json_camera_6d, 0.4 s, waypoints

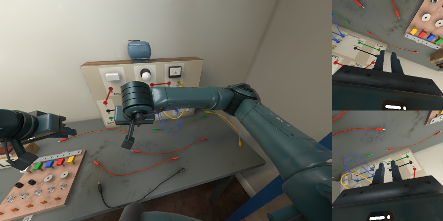R -121 50 423, -28 36 89, -95 -1 -30, 19. L -336 79 379, 0 31 95, -95 28 -9, 19. Base. Head -14 35. Camera 495, 0 -82 -57
{"right": {"position": [-0.121, 0.050, 0.423], "rotation": [0.102, 0.935, -0.341, -0.954, -0.005, -0.300], "gripper": 0.019}, "left": {"position": [-0.336, 0.079, 0.379], "rotation": [0.298, 0.906, -0.300, -0.954, 0.283, -0.093], "gripper": 0.019}, "base": [0.000, 0.000, 0.000], "head": [-0.244, 0.612]}

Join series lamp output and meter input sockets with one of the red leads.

{"right": {"position": [-0.122, 0.050, 0.424], "rotation": [0.103, 0.934, -0.341, -0.954, -0.004, -0.299], "gripper": 0.019}, "left": {"position": [-0.337, 0.080, 0.380], "rotation": [0.299, 0.905, -0.301, -0.954, 0.285, -0.092], "gripper": 0.019}, "base": [0.030, 0.048, 0.000], "head": [-0.246, 0.611]}
